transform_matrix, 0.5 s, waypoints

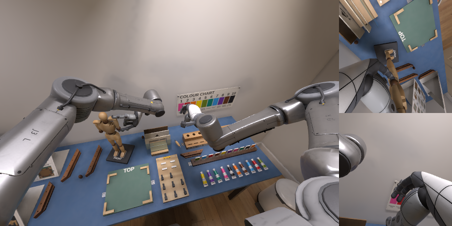R 595 -203 331, 47 23 -85, 87 -30 40, 42, tips 14 21 134, 26 79 135, 7 80 135, -11 44 71. L 641 143 311, -10 99 -3, -7 2 100, 62, tips 10 3 134, 16 -102 136, 7 -48 68, -12 -47 60. Base. Head -13 42. Camera 138 -22 804, 72 -17 -67, -23 -97 0
right matrix: 0.160 0.868 0.470 0.595 0.926 -0.297 0.235 -0.203 0.343 0.397 -0.851 0.331; gripper: 0.042; thumb: 0.014 0.021 0.134; index: 0.026 0.079 0.135; middle: 0.007 0.080 0.135; ring: -0.011 0.044 0.071
left matrix: -0.992 -0.074 -0.099 0.641 -0.100 0.021 0.995 0.143 -0.072 0.997 -0.028 0.311; gripper: 0.062; thumb: 0.010 0.003 0.134; index: 0.016 -0.102 0.136; middle: 0.007 -0.048 0.068; ring: -0.012 -0.047 0.060
base: 0.000 0.000 0.000
head: -0.229 0.734

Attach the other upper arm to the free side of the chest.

right matrix: 0.159 0.868 0.470 0.595 0.925 -0.297 0.235 -0.202 0.344 0.397 -0.851 0.332; thumb: 0.014 0.022 0.134; index: 0.027 0.080 0.135; ring: -0.011 0.043 0.070
left matrix: -0.993 -0.076 -0.091 0.641 -0.093 0.021 0.995 0.143 -0.073 0.997 -0.027 0.297; gripper: 0.046; thumb: 0.008 -0.014 0.135; index: 0.017 -0.086 0.138
base: 0.000 -0.001 0.000
head: -0.228 0.734
